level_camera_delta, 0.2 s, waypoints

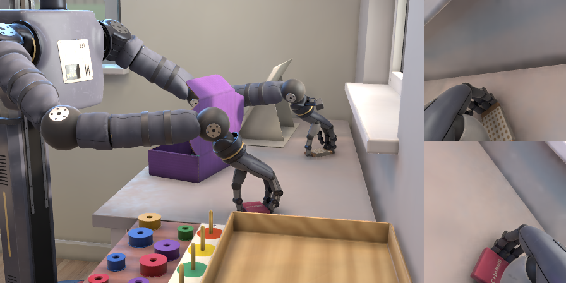R 96 420 1125, 0 100 0, 95 1 30, 46, tips 15 16 125, 21 77 125, 4 76 126, -13 76 122, -27 72 109. L 344 420 1620, 0 100 0, -88 0 -47, 76, tips 15 -3 125, 21 -94 126, 4 -94 125, -12 -93 121, -27 -91 109. Base. Camera 436, 0 24 97, 100 0 0

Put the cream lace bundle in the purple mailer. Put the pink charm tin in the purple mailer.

R496481500500502499486t501514498i500492499m500495499r500499500l500500500 L497481499500499500486t499487500i499503501m500507499r501502500l500498500
